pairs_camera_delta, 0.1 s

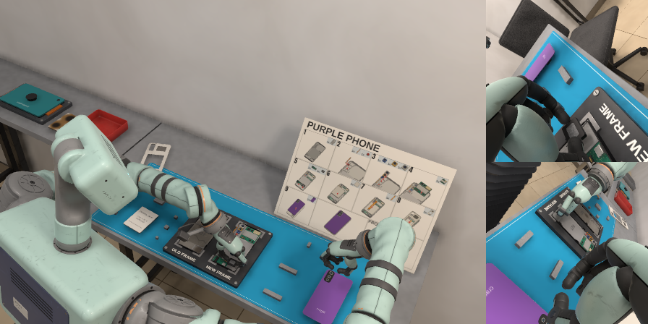R 220 258 1143, -5 76 65, -85 -37 37, 1, tips 15 29 91, 15 50 92, 6 36 62. L -25 263 1257, 6 73 68, -87 -30 40, 10, tips 15 -23 91, 15 -54 92, 5 -38 53. Base. Camera 1053, 4 -75 -66

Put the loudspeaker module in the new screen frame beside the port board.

R: position x=+0 y=+0 z=+0 grip=+1 thumb thumb_x=-1 thumb_y=+0 thumb_z=+0 index index_x=+0 index_y=+0 index_z=+0 middle middle_x=+0 middle_y=+0 middle_z=+0 | L: position x=+2 y=+5 z=+4 rotation rx=+0.0 ry=+0.1 rz=-0.2 grip=-10 thumb thumb_x=+0 thumb_y=-5 thumb_z=-2 index index_x=+0 index_y=+5 index_z=-2 middle middle_x=+0 middle_y=+0 middle_z=+0 | base forward=+0 left=+0 turn_left=+0.0
